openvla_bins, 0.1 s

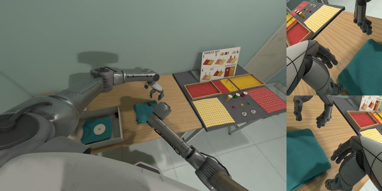R 127 148 797, -17 64 75, 67 -48 57, 50, tips 13 18 134, 25 84 135, 7 84 135, -11 84 131. L 101 17 909, -16 67 72, -98 -18 -6, 50, tips 13 -18 134, 25 -84 135, 6 -84 135, -11 -84 131. Base. Head 18 52. Camera 815, 0 -61 -79

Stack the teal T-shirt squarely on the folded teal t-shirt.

130 127 132 128 132 134 122 128 128 128 128 128 128 128 128 128 128 128 128 129 130 129 128 128 128 124 128 128 128 128 128 128 128 128 128 128 128 128 128 128 128 128 128
